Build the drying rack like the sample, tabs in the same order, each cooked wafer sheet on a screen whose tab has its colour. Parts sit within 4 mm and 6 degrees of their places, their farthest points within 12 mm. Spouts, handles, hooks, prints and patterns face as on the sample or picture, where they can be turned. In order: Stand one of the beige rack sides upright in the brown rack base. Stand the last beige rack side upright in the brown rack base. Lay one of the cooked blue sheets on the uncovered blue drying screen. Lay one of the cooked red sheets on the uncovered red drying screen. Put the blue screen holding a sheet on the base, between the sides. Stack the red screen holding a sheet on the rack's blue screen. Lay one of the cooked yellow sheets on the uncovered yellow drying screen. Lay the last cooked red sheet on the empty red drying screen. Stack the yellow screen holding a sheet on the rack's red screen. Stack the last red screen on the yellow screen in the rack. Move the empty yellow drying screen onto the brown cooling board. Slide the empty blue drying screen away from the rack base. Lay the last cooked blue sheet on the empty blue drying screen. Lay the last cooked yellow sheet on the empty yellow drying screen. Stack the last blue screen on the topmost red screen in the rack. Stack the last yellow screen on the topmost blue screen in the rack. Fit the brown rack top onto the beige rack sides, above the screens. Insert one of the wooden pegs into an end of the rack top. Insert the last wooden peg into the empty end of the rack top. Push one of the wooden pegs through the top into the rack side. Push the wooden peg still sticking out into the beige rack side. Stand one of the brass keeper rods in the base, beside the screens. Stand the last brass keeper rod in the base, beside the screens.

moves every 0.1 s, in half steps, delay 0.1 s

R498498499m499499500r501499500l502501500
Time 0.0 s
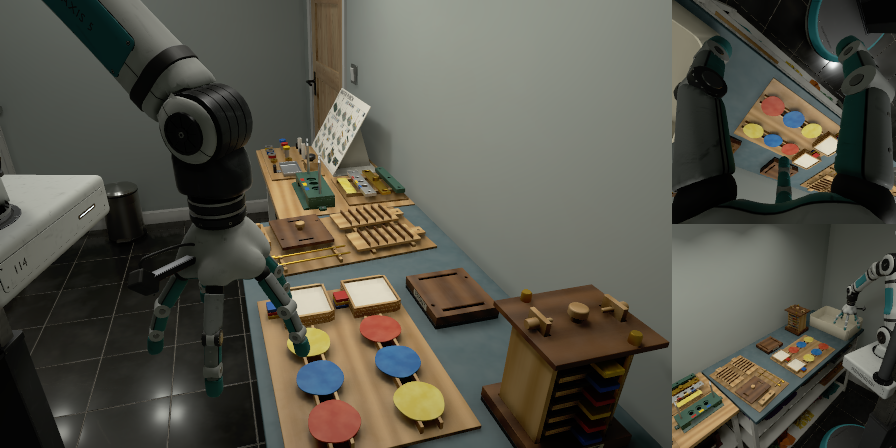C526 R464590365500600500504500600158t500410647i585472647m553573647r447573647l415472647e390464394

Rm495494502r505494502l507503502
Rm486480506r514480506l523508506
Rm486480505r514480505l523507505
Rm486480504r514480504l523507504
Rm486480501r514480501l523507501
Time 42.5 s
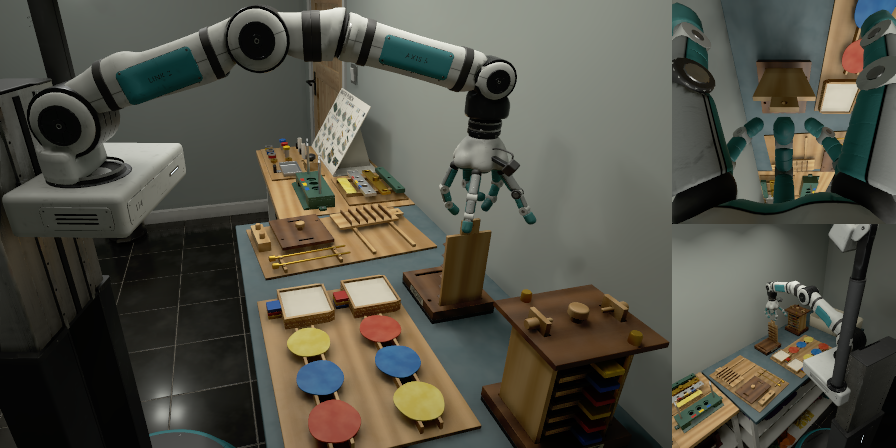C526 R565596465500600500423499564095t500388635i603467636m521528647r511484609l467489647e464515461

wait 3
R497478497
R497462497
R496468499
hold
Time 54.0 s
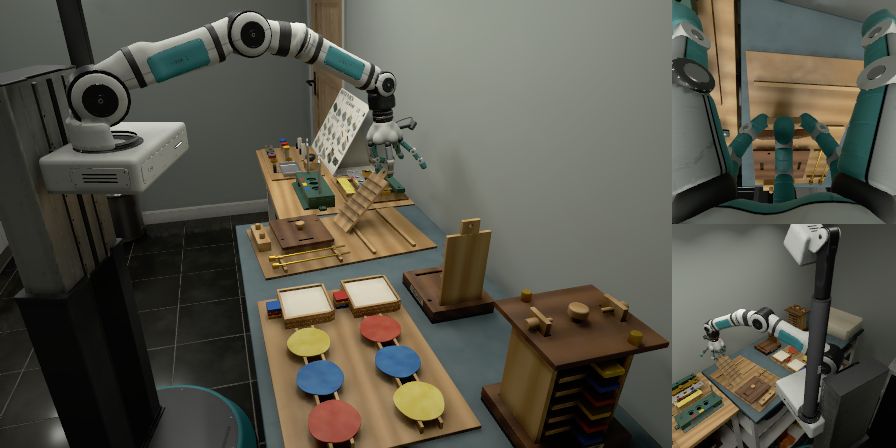C526 R535616587510599495449501414088t500388635i603467636m518518647r511484609l477489647e444517546

R459428484491508512500
R463438486491508512500
R469450490494506510500
R476462491497504507500
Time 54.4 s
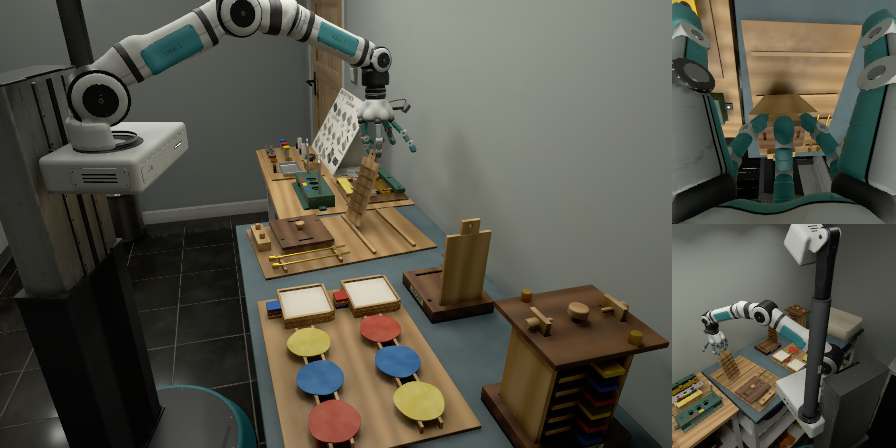C526 R527603585502599489445492417088t500388635i603467636m518518647r511484609l477489647e439507545

R486478492
R493490495499502502500
hold
hold
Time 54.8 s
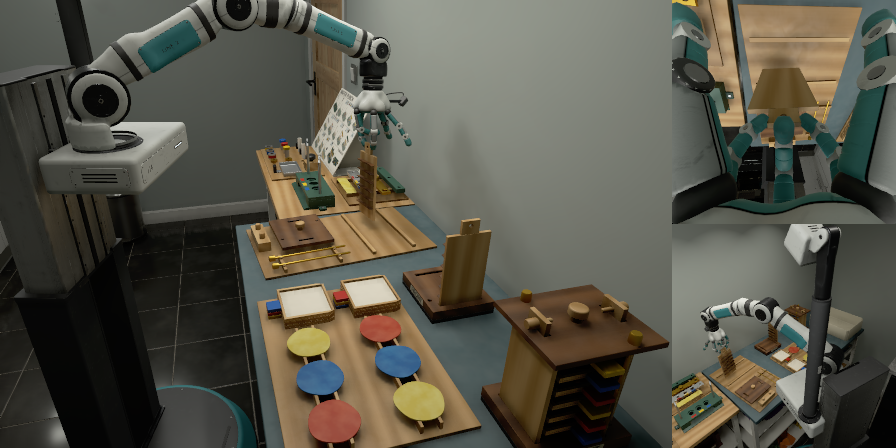C526 R523596583497599487443488419088t500388635i603467636m518518647r511484609l477489647e438505544

hold
Rr498503510
R497496497r495507514
Rr495507514
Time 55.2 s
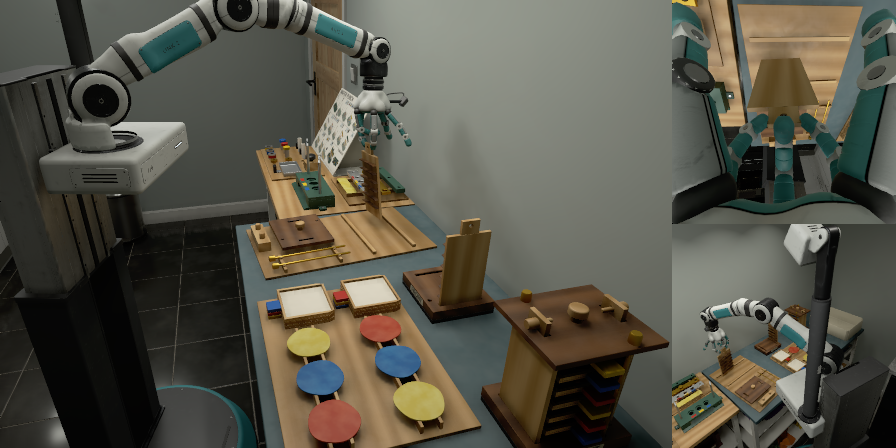C526 R523597583497599487443487419088t500388635i603467636m518518647r511485611l477489647e438505544

Rr495506512
Rr497504509
Rr497504508
Rr498504507
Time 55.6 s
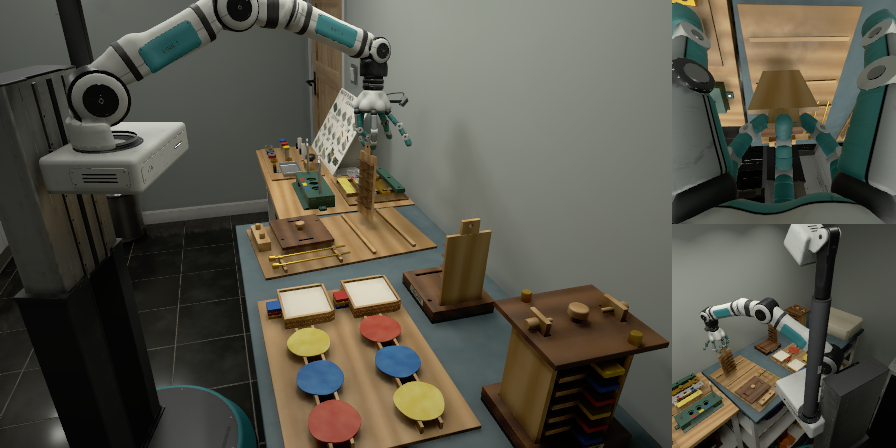C526 R523596583497599487443487419082t500388635i603467636m518518647r506492626l477489647e438505544

hold
hold
Rr497504507
hold
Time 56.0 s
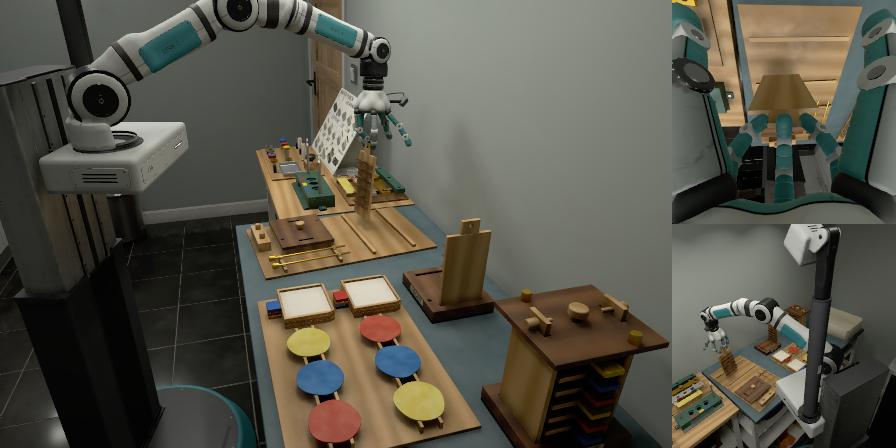C526 R523597583497599487443487419079t500388635i603467636m518518647r503496634l477489647e438505544

Rr496505507
Rr493509509
Rr490512511
Rr487516512l518509490
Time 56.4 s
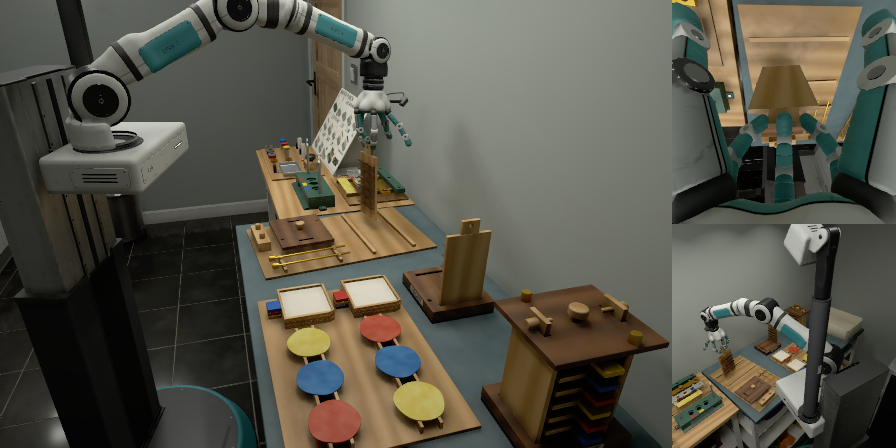C526 R523597583497599487443487419079t500388635i603467636m518519647r503496637l476490647e438505544

hold
Rr501499499
Rr506492494
hold
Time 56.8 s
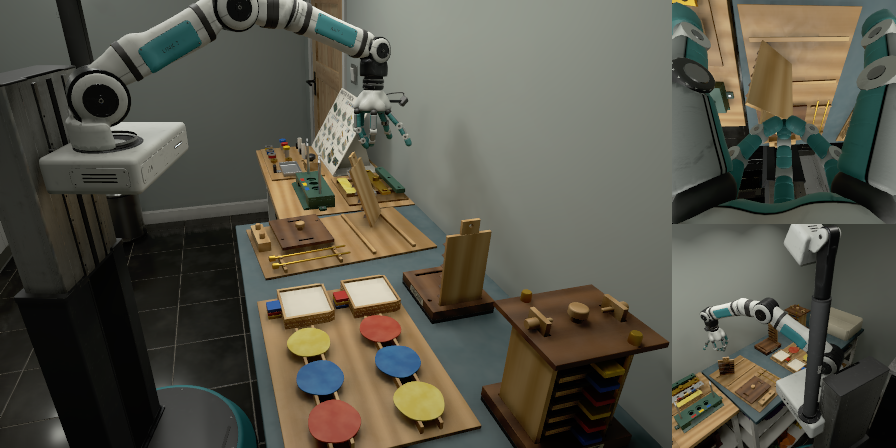C526 R523596583497599487443487419073t500388635i603467636m506508640r493510648l492498639e438505544

hold
Rr503495497
hold
hold
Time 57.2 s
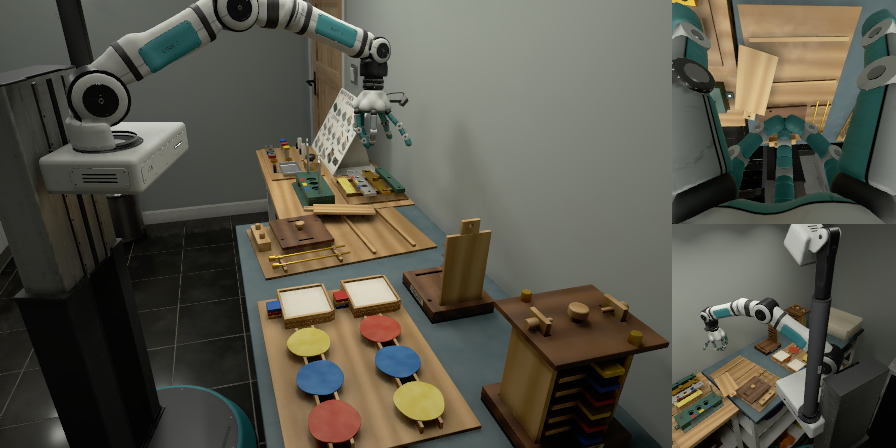C526 R523596583497599486443487419071t500388635i603467636m506506639r495508647l494497638e438505544

hold
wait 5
Rt500494494i508497493m509515507r508488490l482495508
Rt500488490m508514506r511483487l484496507
Rm508514505r511484486l484496505
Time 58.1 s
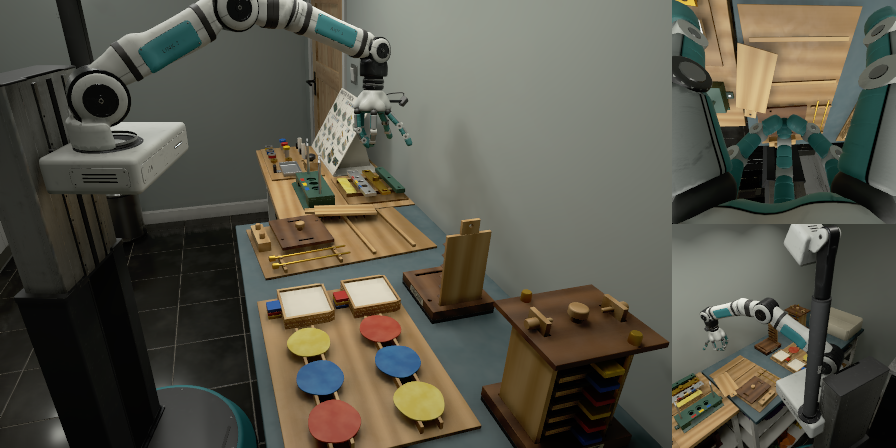C526 R523596583497599486443487419074t500385632i607466633m510512643r498504643l487494642e438505544

Rm508513503r508489488l485496503
Rt500499499r505493490l488496502
Rt500499499r504495491
Rr502497492
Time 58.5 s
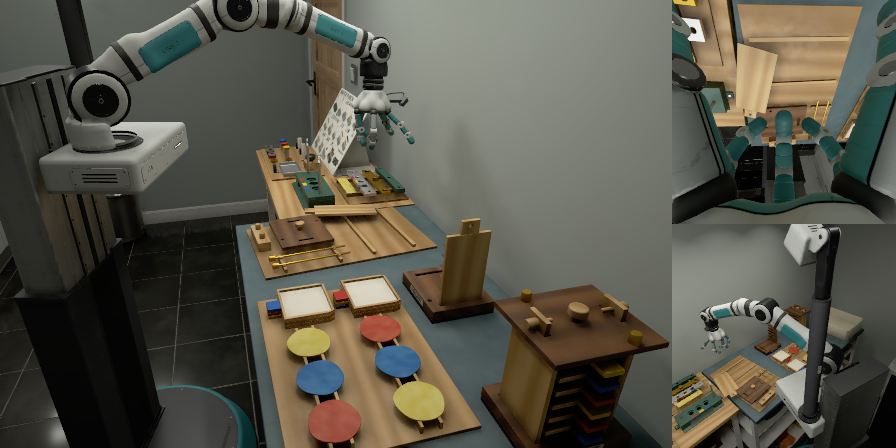C526 R523596583497599486443487419097t500377625i611464630m519526647r508489628l470490646e438505544

Rt500501500m501501500r502498493
Rr501498493
Rt500501500r501498492
Rt500497497r501498492
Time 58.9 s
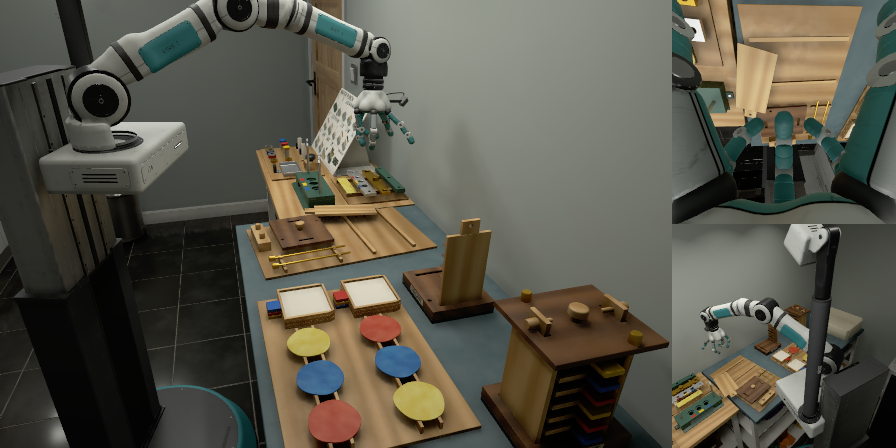C526 R523596583497599486443487419098t500381628i611464630m520528647r510486619l467489646e438505544

Rr501499492
Rr501499494 B500499500
B502493500
R497498497 B506482500
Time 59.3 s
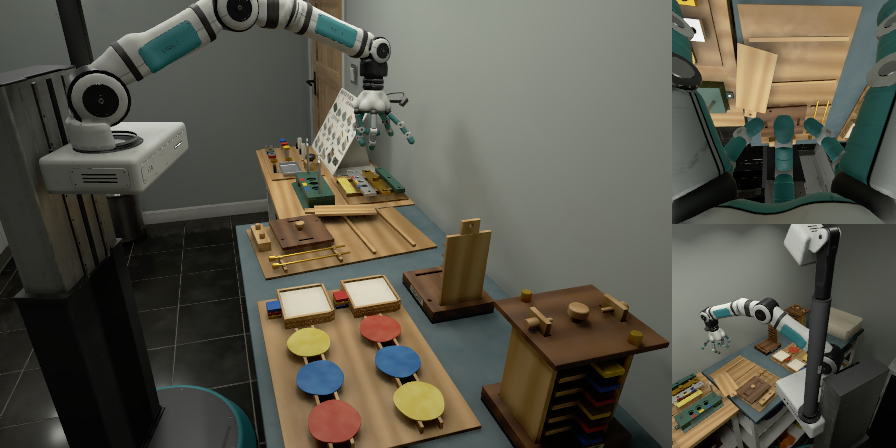C526 R523596583497599486443487419100t500379626i611464630m520528647r511484610l467489646e438505544

B510468500
B513456499
B515447499
B516442500
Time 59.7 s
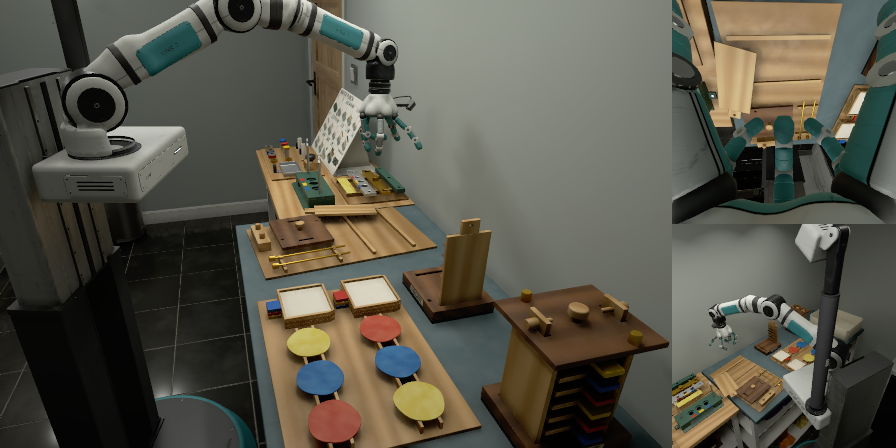C526 R527597567497599486442487419101t500379626i611464630m520528647r511484609l467489646e442505531

B517440500
B517442499
B516446499
B514453499
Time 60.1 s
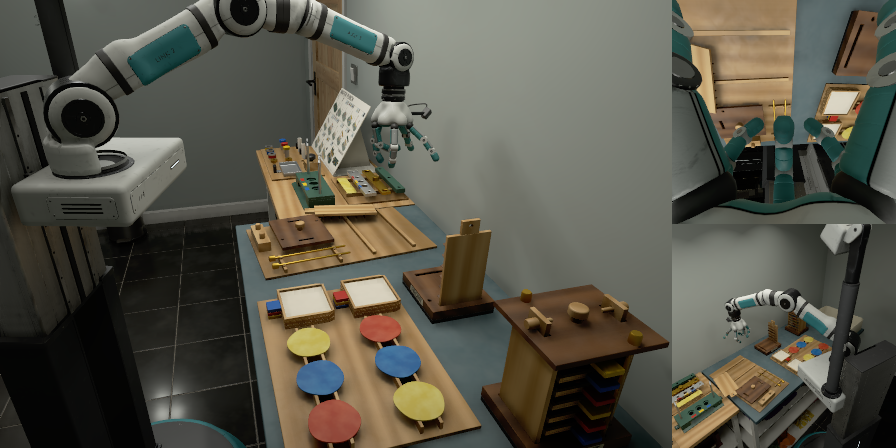C526 R533596541497599487442487419101t500379626i611464630m520528647r511484609l467489646e448505506

B511462500
B508474500
B504487500
hold
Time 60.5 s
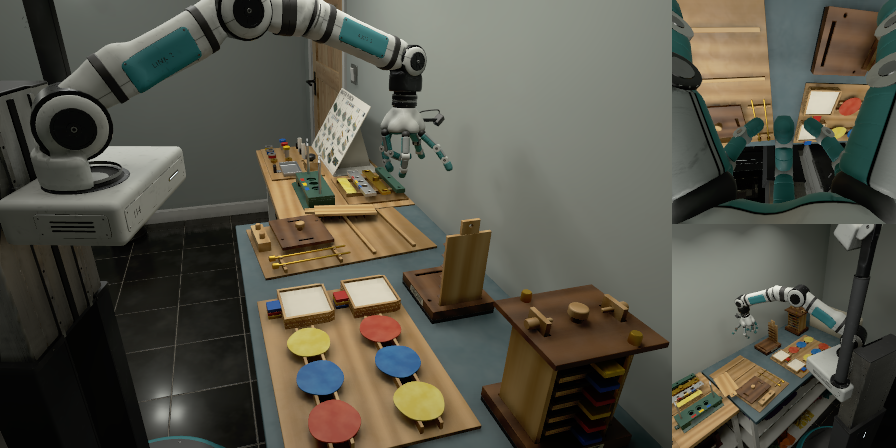C526 R537596526497599487442488419101t500379626i611464630m520528647r511484609l467489646e452505489

hold
hold
hold
hold
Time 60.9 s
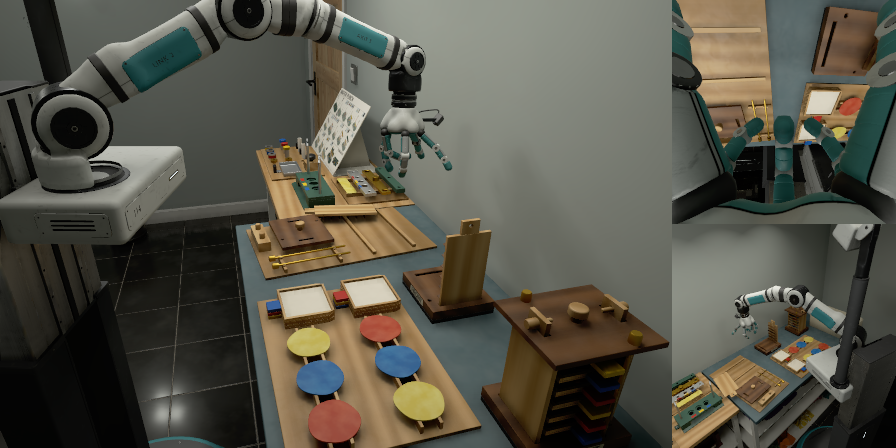C526 R536597527497599486442487419101t500379626i611464630m520528647r511484609l467489646e452505488

R495500502501486503500
R490506515501468503500
R486512525500450504500
R482514530502434507500
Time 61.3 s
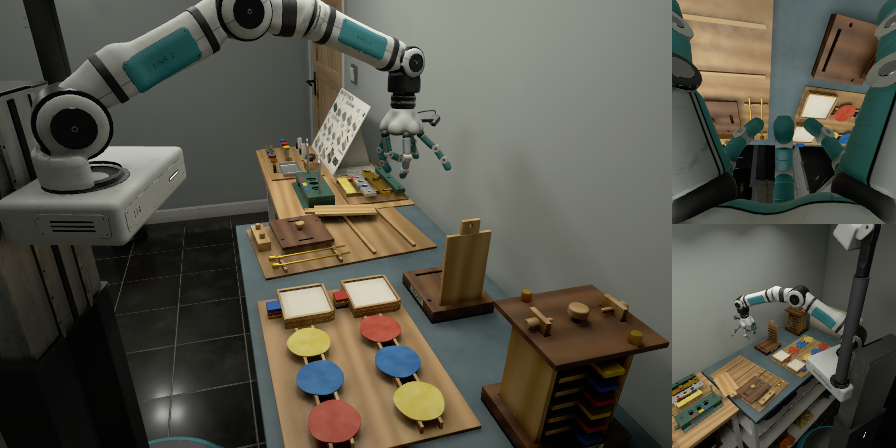C526 R536598529498599486456487411101t500379626i611464630m520528647r511484609l467489646e452505489

R481518533501424509500
R478518534500420511500
R478518534500418511500
R478518534502418511500
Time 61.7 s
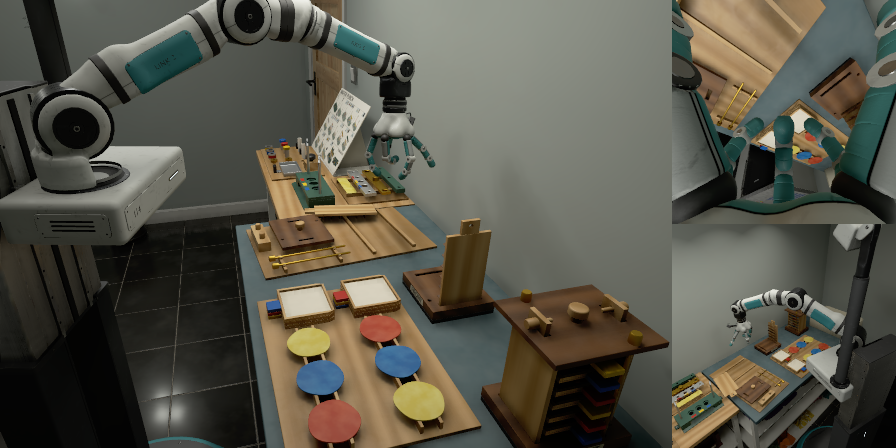C526 R533601535498599485504486401101t500379626i611464630m520528647r511484609l467489646e451507493

R477520532502420511500
R476520534501420509500
R476518534501418509500
R474518533500418511500
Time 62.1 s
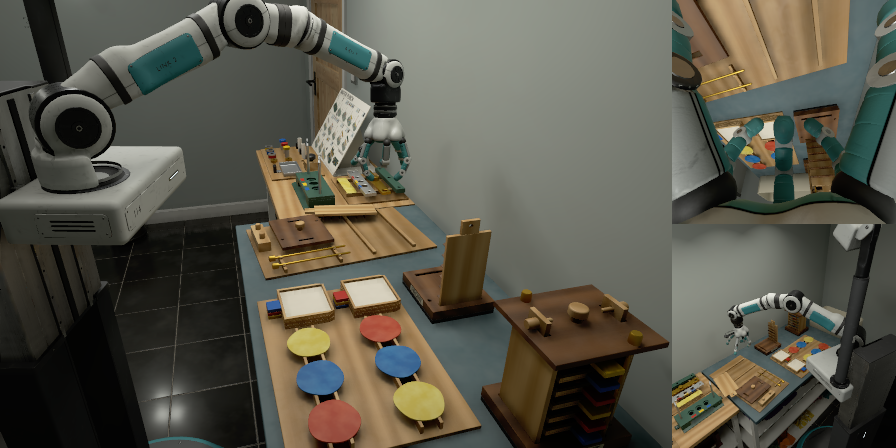C526 R528607544500599485567489426101t500379626i611464630m520528647r511484609l467489646e449509497

R474518533500418511500
R474518533500418511500
R475518531500420511500
R475518531498420510500
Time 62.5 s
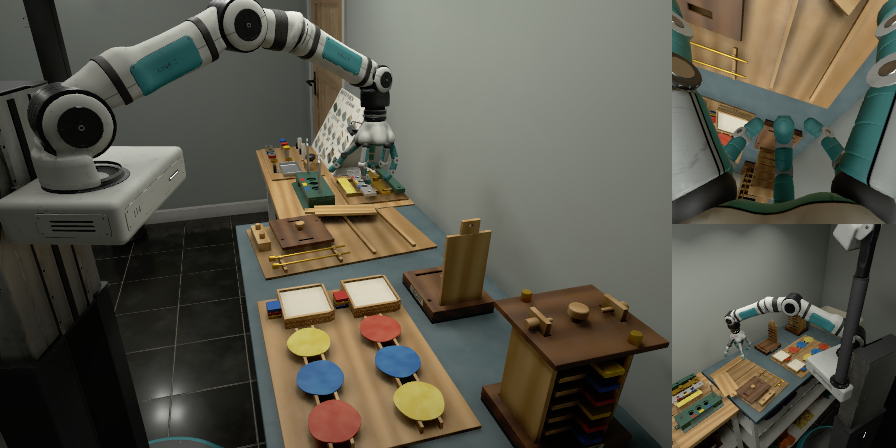C526 R523611552501599485598496478101t500379626i611464630m520528647r511484609l467489646e447511501

R473518532498418512500
R471518530498418512500
R471518530500418511500
R471518530500420511500
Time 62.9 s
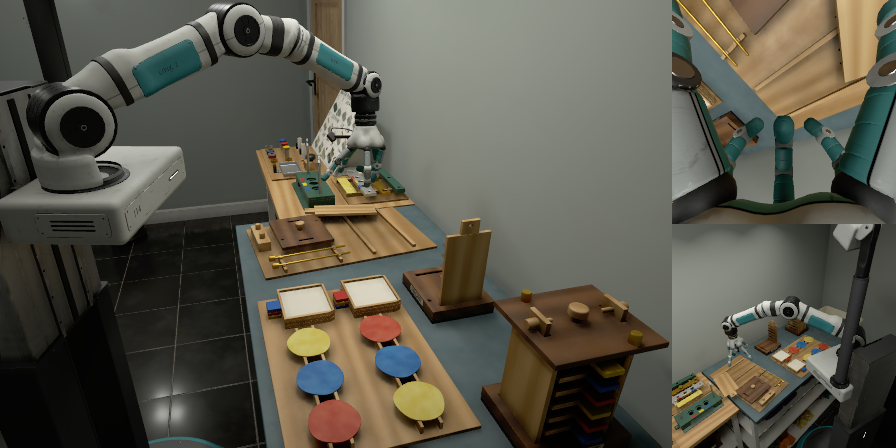C526 R518615558502599484595503531101t500379626i611464630m520528647r511484609l467489646e445514505

R471518530498420512500
R471520530498418512500
R470518529498418512500
R468518528498418512500
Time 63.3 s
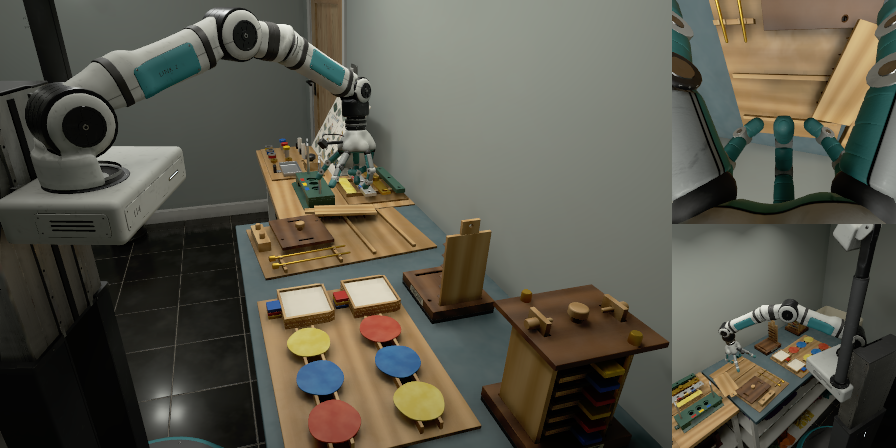C526 R512620566503599484553512584101t500379626i611464630m520528647r511484609l467489646e443517509

R468518526498420510500
R468518526498420510500
R468518526498418512500
R468518526498418512500
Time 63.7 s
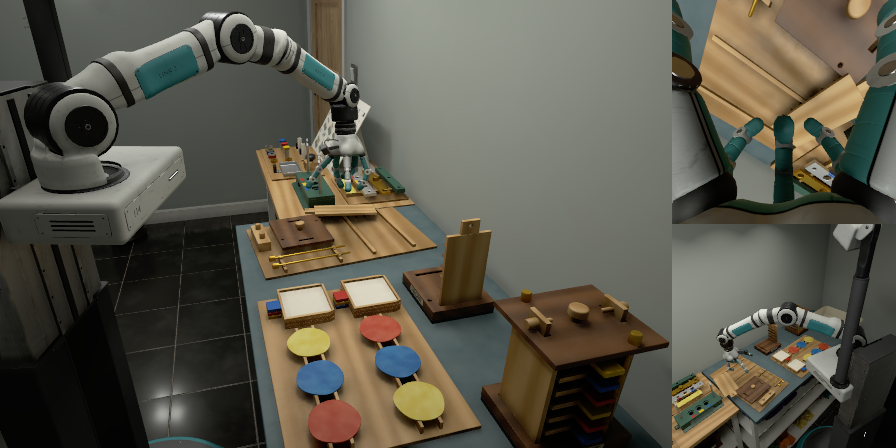C526 R505625572504599484495516599101t500379626i611464630m520528647r511484609l467489646e440518513

R467520526496420511500
R467518526496420511500
R467518526496418511500
R465518523496418511500
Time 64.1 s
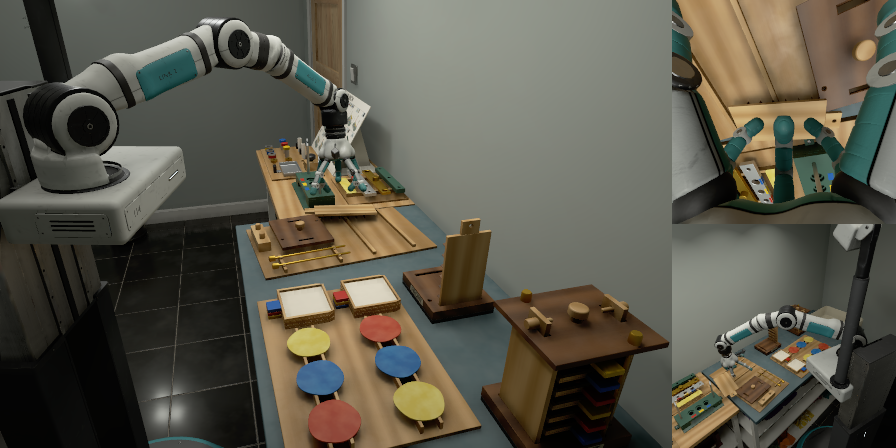C526 R499629578505599484438516577101t500379626i611464630m520528647r511484609l467489646e438521516

R464520522496418511500
R465518523496420511500
R465518523496420511500
R464518522496418511500
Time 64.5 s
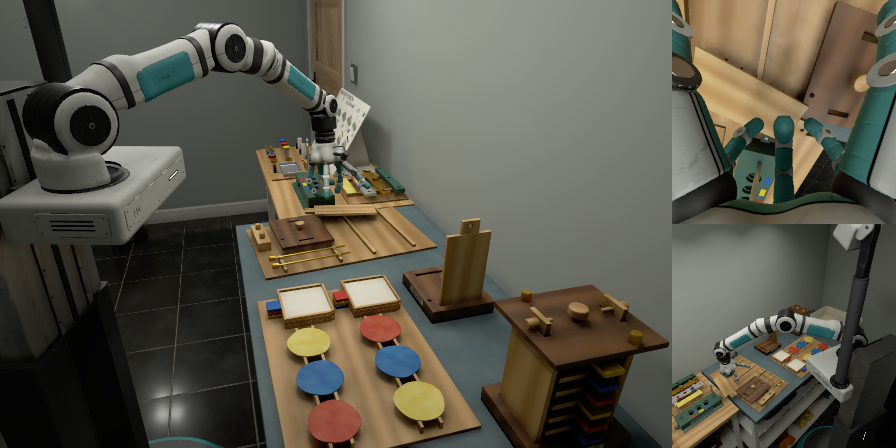C526 R491634584507598484404511527101t500379626i611464630m520528647r511484609l467489646e434524520

R462518520496418511500
R462518520496420511500
R465516519494424510500
R468514518494430510500
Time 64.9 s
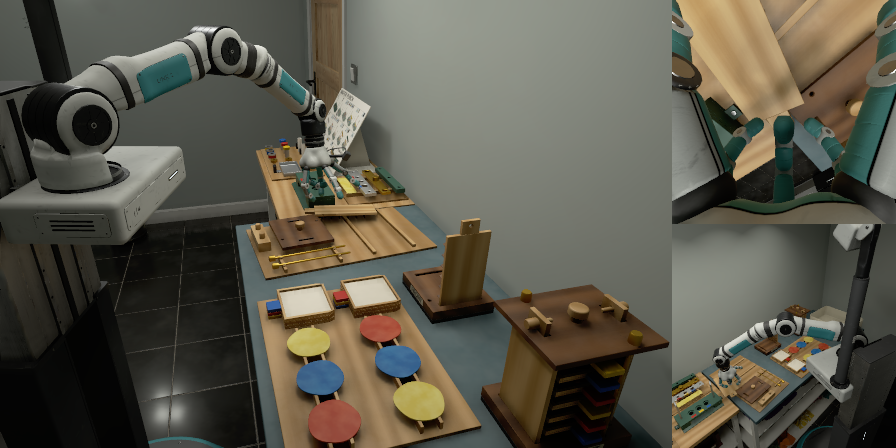C526 R484639588508598484405503468101t500379626i611464630m520528647r511484609l467489646e431526523

R475510514497446507500
R482508508498462506500
R489502502499480502500
R494500498
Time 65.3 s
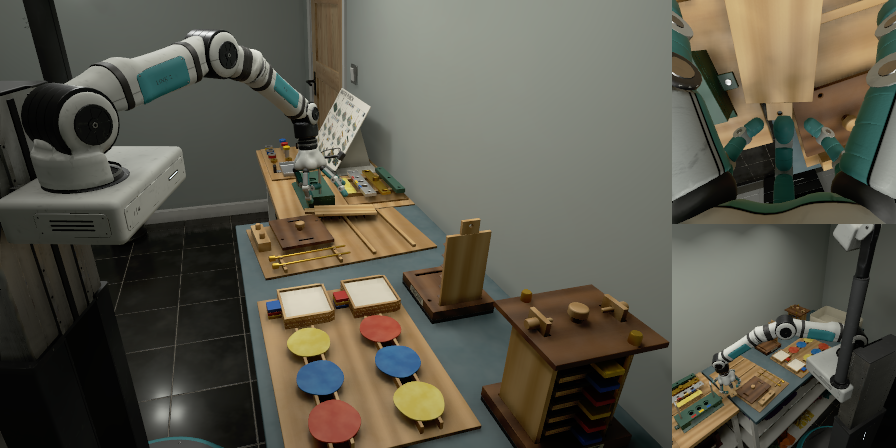C526 R480641591509598484422497437101t500379626i611464630m520528647r511484609l467489646e428528525

hold
hold
R500514496499500502500
R500530496
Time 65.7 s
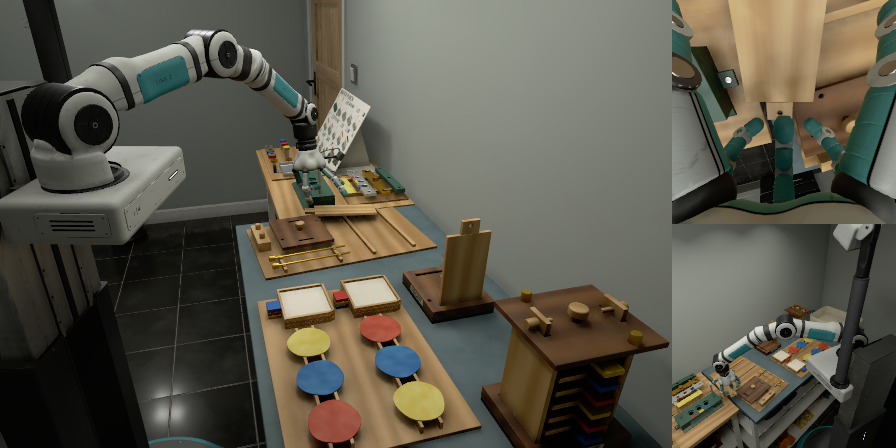C526 R479641591509598485424497435101t500379626i611464630m520528647r511484609l467489646e428527525

R500536496499502502500
R499532497
R499526497500500500500
R498518499
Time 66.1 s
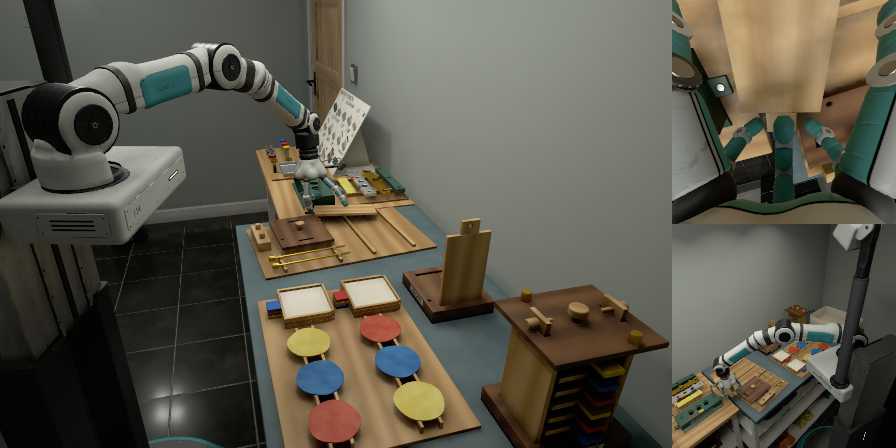C526 R480649591507598484424495436101t500379626i611464630m520528647r511484609l467489646e429534526

R498508499
hold
R497498497
hold
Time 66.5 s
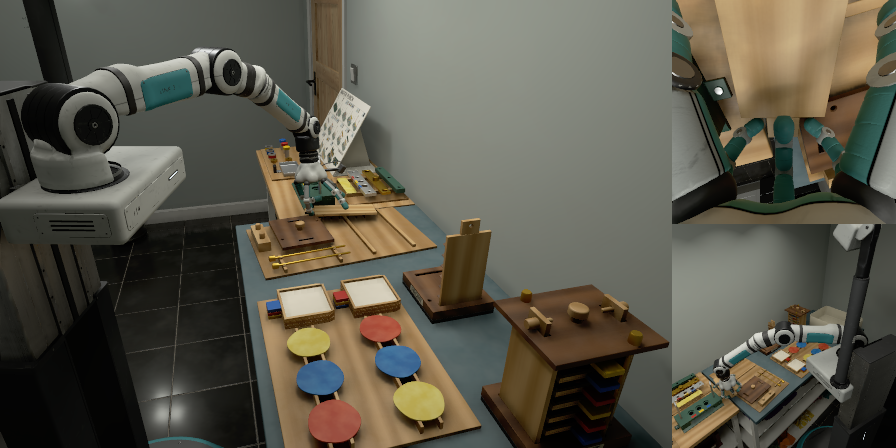C526 R480651591507598484424495436101t500379626i611464630m520528646r511484609l467489646e429537526

Rm497495500l502501500
Rm493491500
Rm494491501
Rm493491500
Rm494492499
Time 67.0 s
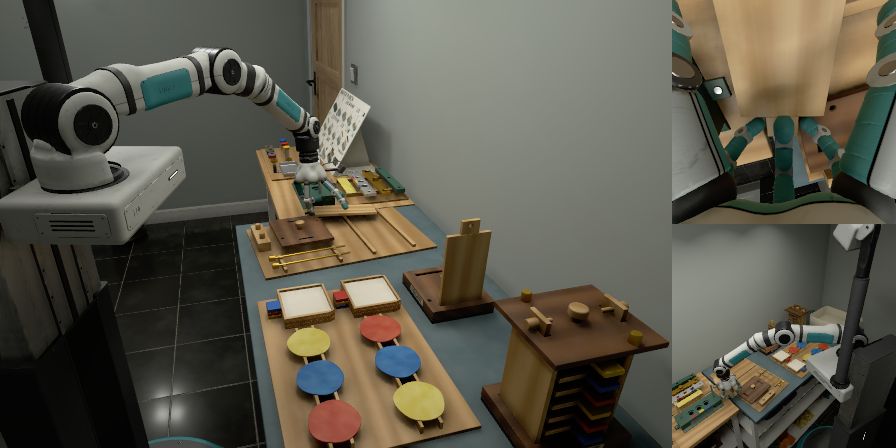C526 R480651591507598483424495436096t500379626i611464630m516522647r511484609l469490646e429537526

Rm497496498
Rm500501497
Rm505508499l501502500
Rm505508499l502502500
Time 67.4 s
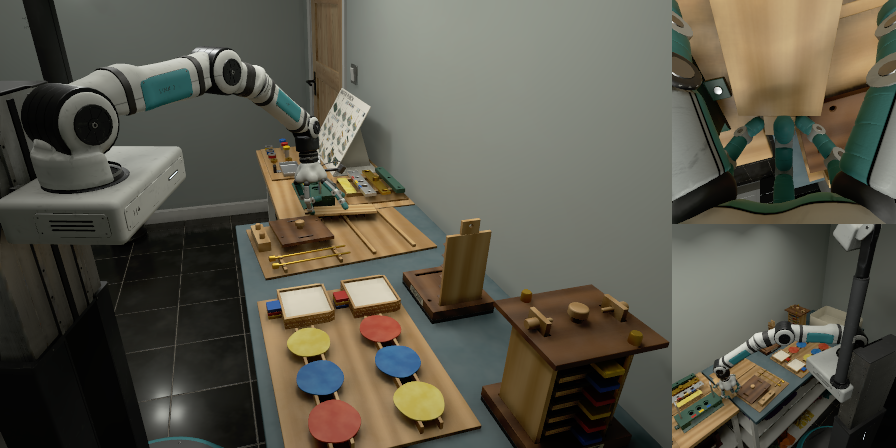C526 R480651591507598484424495436093t500379626i611464630m514518646r511484609l468489647e429537526

Rm506510499l503502499
Rm506510500l501501499
Rm502503501l501500499
Rm498497502l499499500
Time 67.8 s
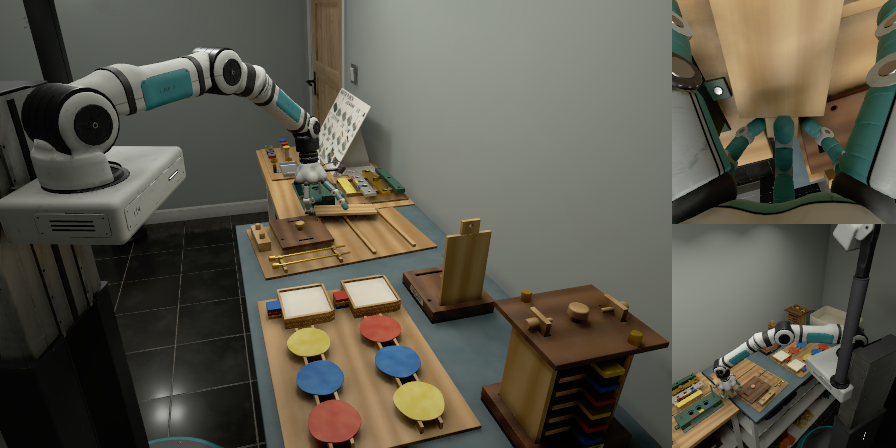C526 R480651591507598484424495435101t500379626i611464630m520528645r511484609l470491646e429537526

Rm496494502
Rm495491501
Rm494489500
R497500503m493488498
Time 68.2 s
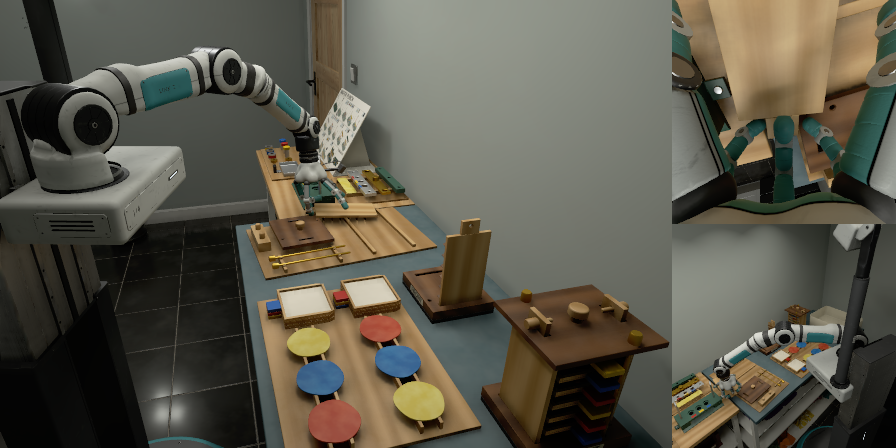C526 R480651591507598484424495436099t500379626i611464630m518526647r511484609l469490646e429537526

R496502509m494489497
R496502509503500499500m496495496
R496502505504500500500m500502497l501501500
R497500501m503510499l503503500
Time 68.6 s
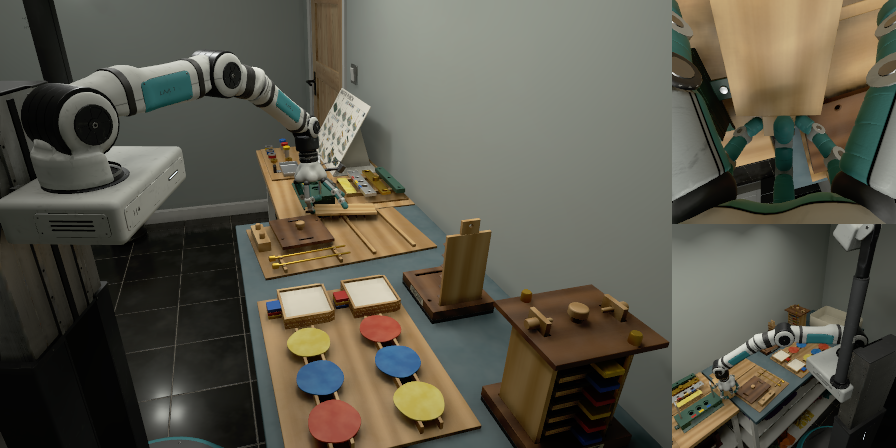C526 R479652593508598484424495436092t500379626i611464630m513516646r511484609l468488647e429539527

Rm503511499l504504500
Rm505512501l505504499
Rm504505503l502501500
Rm503500504l499499500
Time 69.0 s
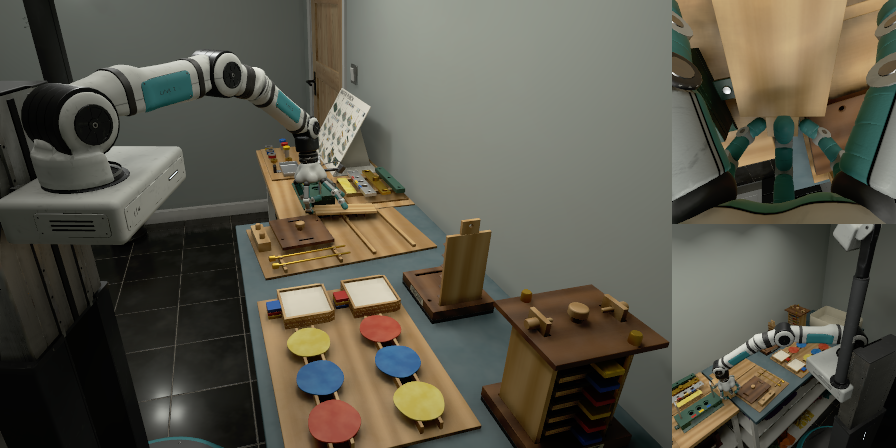C526 R479652593508599485424496435097t500379626i611464630m515524644r511484609l470491647e429538527

Rm500492502l498498500
Rm499489501l498498500
Rm500489501
Rm500494501
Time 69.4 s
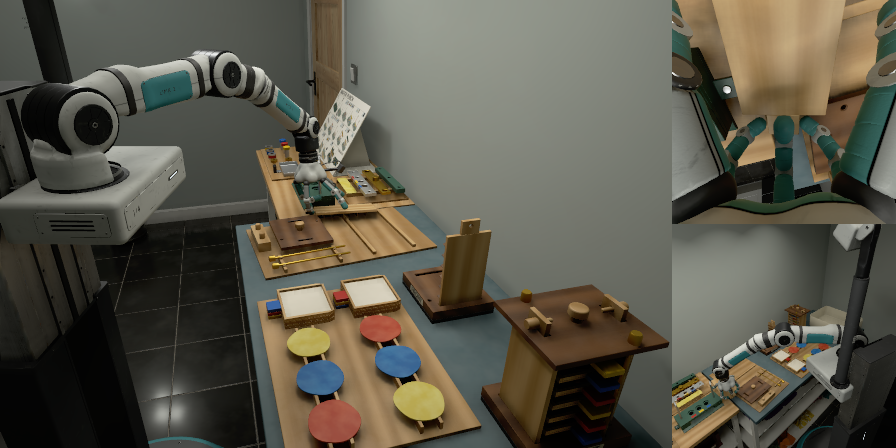C526 R479652593507599485424496435096t500379626i611464630m517521647r511484609l470491647e429538527

Rm499501500
Rm498508498
Rm497505498l509503501
Rm491492499l510503501
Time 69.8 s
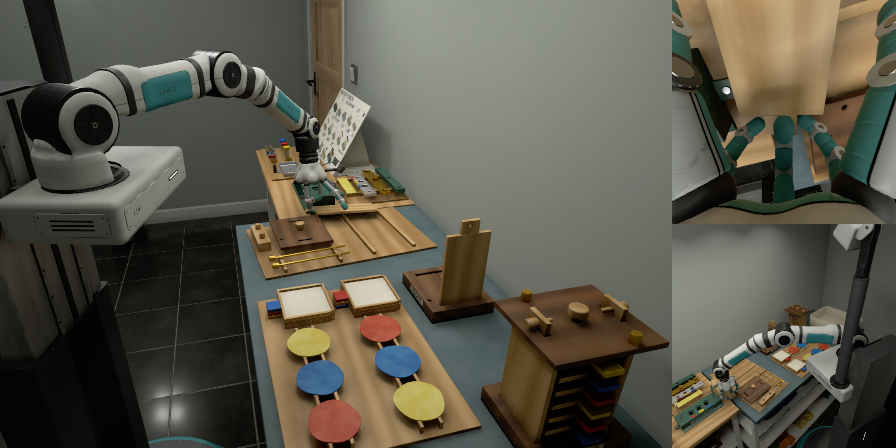C526 R479652593507599485424496435094t500379626i611464630m516518647r511484609l469490647e429538526

Rm491487495l512504499
Rm490486493l520507491
Rm490489492l520509489
hold
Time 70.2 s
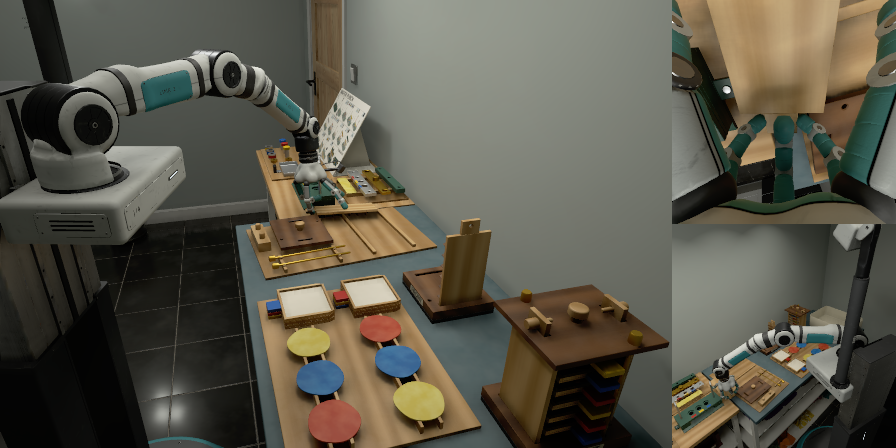C526 R479652593507599485424496435093t500379626i611464630m515518648r511484609l473489650e429538526

Rl518509491
Rm488489492l516509492
Rm487489492
hold
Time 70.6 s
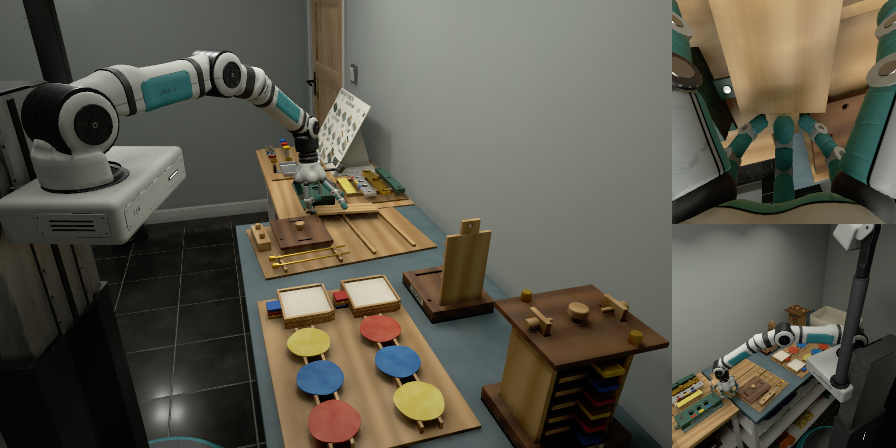C526 R479652594507599485424496435094t500379626i611464630m516518648r511484609l475489648e429538527

hold
R499490497504498500500
R501482496509498499500
R504466495513496499500
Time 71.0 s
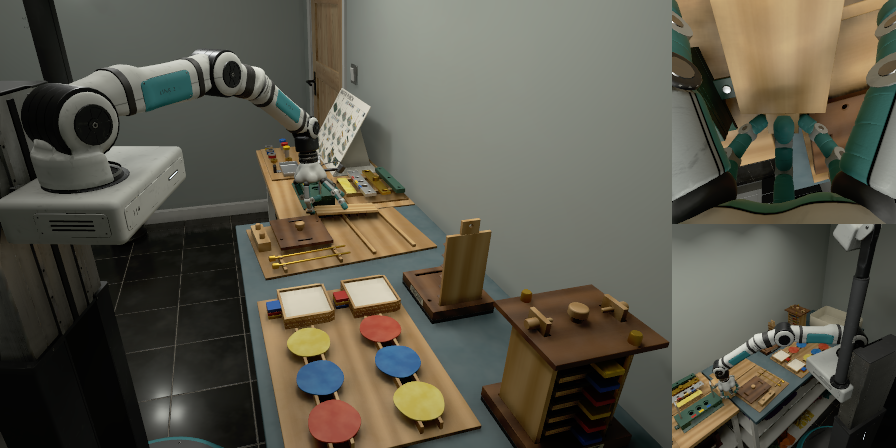C526 R479652593507599486424497435094t500379626i611464630m516519648r511484609l475489648e429537526

R506454496515496499500
R511442498515496499500
R516434498513496499500
R522426498509498499500
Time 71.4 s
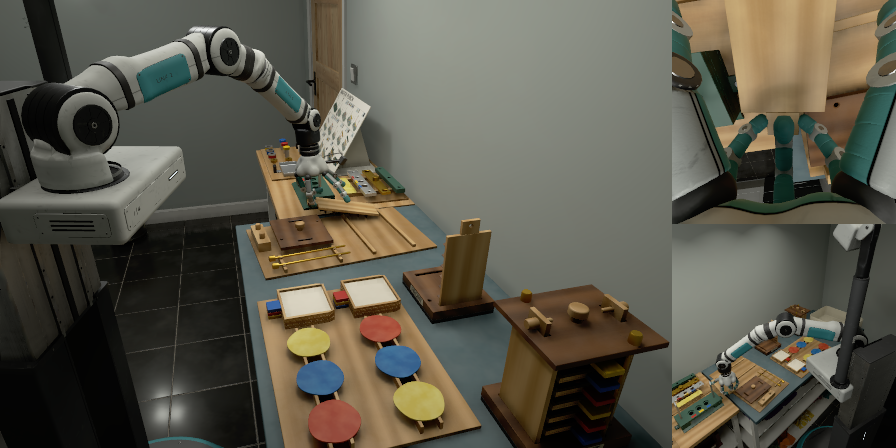C526 R481643593508600497426504433094t500379626i611464630m516519648r511484609l475489648e430524523

R525422501
R531422503
R535420503
R539422500499500502500
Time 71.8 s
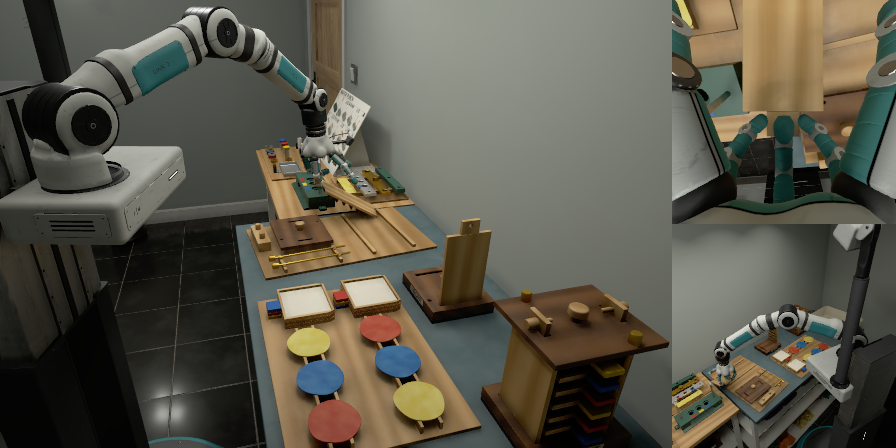C526 R487627594508600501426507433094t500379626i611464630m516519648r511484609l475489648e431516519

R540422501
R540428502
R535434503
R530442501
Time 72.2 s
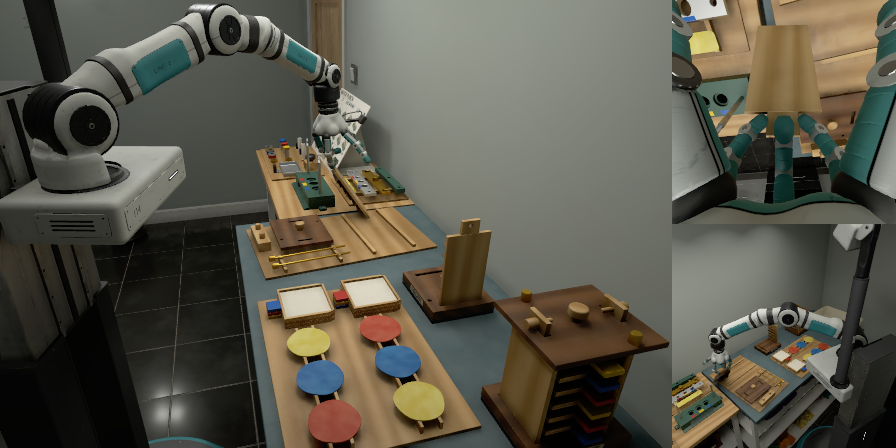C526 R496612595507600501426506433094t500379626i611464630m516519648r511484609l475489648e433515517

R524448499
R520458499
R513468499
R505482498
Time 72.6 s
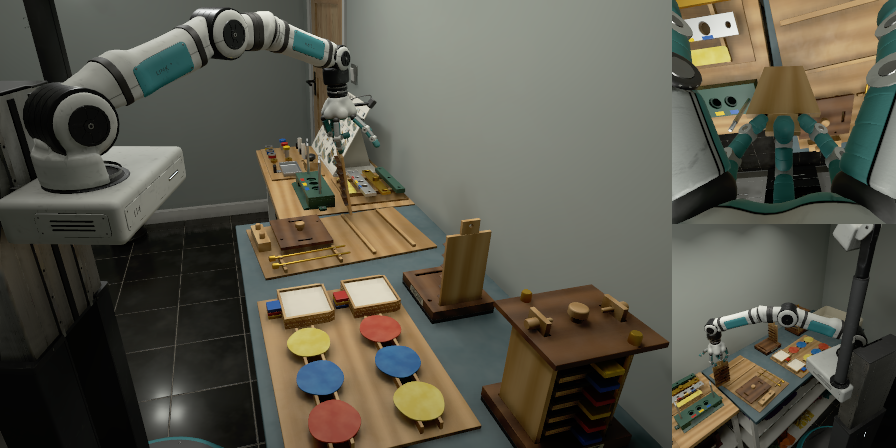C526 R502602596507600501426506433094t500379626i611464630m516519648r511484609l475489648e435517516

hold
R497496497
hold
Rr497504511
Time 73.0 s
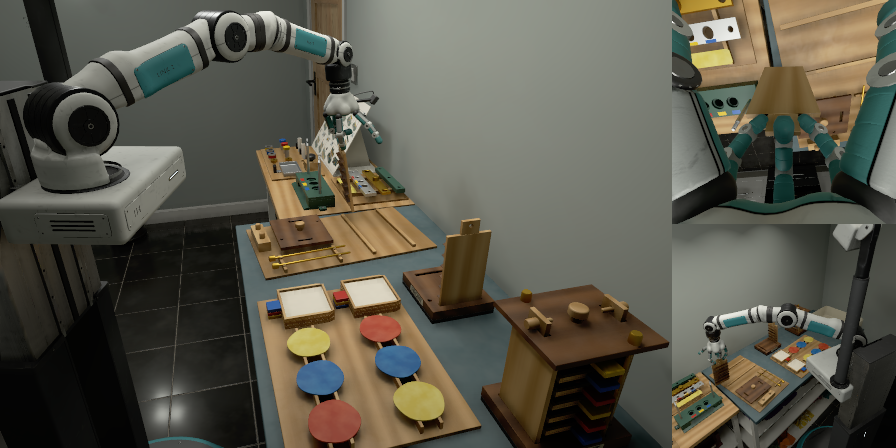C526 R504599596507600501426506433094t500378626i611464630m516519648r511484609l475489648e436518516

hold
Rr497504511
Rr497504509
hold
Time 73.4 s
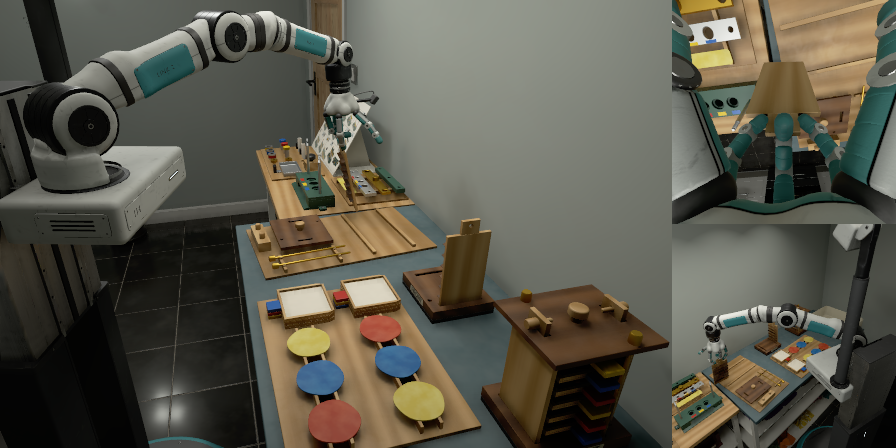C526 R504599596507600501426506433092t500378626i611464630m516519648r509488619l475489648e436518516

hold
Rr499502503
hold
hold
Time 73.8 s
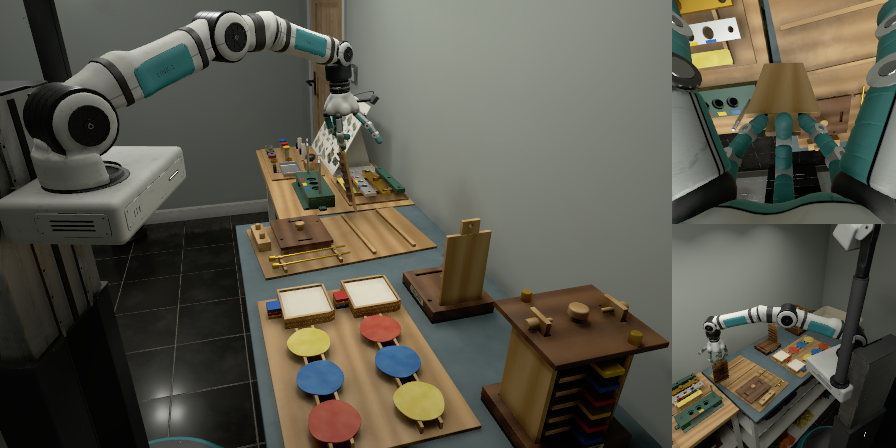C526 R504599596507600501426506433090t500378626i611464630m516519648r507490625l475489648e436518516

hold
R500478496500502500500r500500501
R500462494502506501500r500501502
R508462486502518501500r499501503
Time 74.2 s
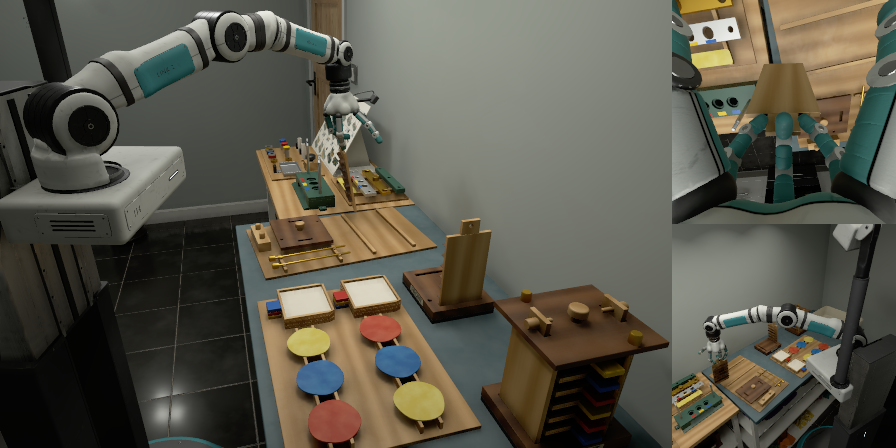C526 R504598596507600500426506433090t500378626i611464630m516519648r507490625l475489648e436518516

R516474476502530501500
R522486470502540501500r498502504
R528492466503548499500r498503503
R530494462501554498500
